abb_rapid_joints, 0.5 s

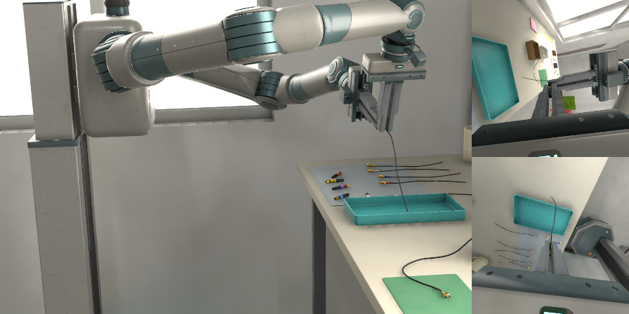R joints 109 52 -104 79 -63 87 -71, 659 -362 213, -4 29 -96, -99 -12 0, 7. L joints 68 0 -65 77 85 -38 -117, 656 -332 215, 12 -95 -29, -1 -30 95, 8. Torso joints 620. Camera 232 -1939 563, 6 97 -25, 100 -7 -3
T_ROB_R: MoveAbsJ [108.5,51.6,-103.9,79.0,-63.0,87.2,-70.6], vmax, fine, tool0;
T_ROB_R: g_MoveTo 6.8;
T_ROB_L: MoveAbsJ [67.9,-0.5,-64.7,77.0,85.4,-37.6,-117.1], vmax, fine, tool0;
T_ROB_L: g_MoveTo 7.7;
Set_torso [620.1];

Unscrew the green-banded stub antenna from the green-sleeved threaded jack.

T_ROB_R: MoveAbsJ [108.5,51.7,-103.8,79.2,-63.0,87.1,-70.5], vmax, fine, tool0;
T_ROB_R: g_MoveTo 21.7;
T_ROB_L: MoveAbsJ [67.3,-0.9,-63.5,76.7,85.0,-38.8,-96.2], vmax, fine, tool0;
T_ROB_L: g_MoveTo 0.2;
